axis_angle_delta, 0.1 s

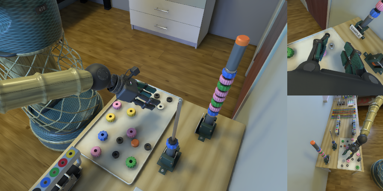R 771 -74 84, 59 50 -64, 65 -76 1, 51. Camera 995 -513 663, -33 57 -75, 87 49 -2

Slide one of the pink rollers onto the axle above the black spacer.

position: -1.5 2.7 -1.1; rotation: 0.01 0.00 1.00 2.5
